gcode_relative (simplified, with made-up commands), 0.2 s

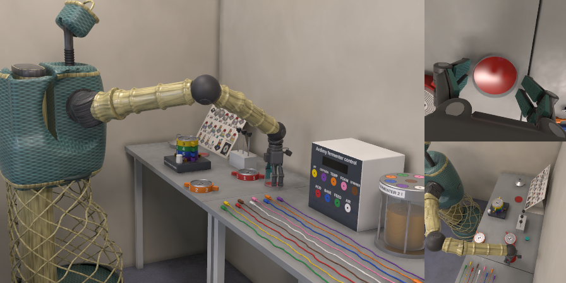R 823 -498 21, 0 0 -100, -35 -94 0, 99. Base. Camera -618 -2487 780, 48 85 -23, 87 -49 2

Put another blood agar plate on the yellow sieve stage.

G91 G1 X0.3 Y-0.2 Z-3.1
